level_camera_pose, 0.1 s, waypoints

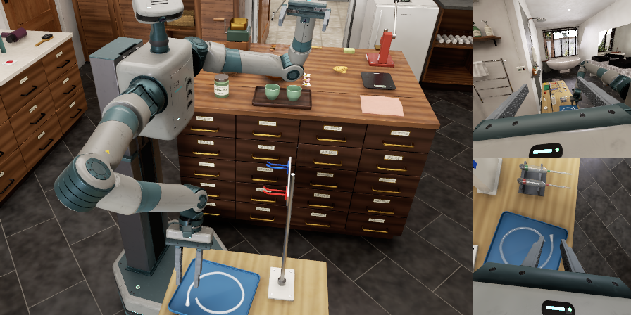R -140 991 781, -7 93 -37, -99 0 17, 43. L 212 396 1316, -23 9 -97, -97 -4 23, 128. Camera 1833, 0 57 82, 100 0 0
R465748445493593463401500517043 L553599579477509403403496523128

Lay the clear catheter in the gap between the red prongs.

R464760449498595468400501508037
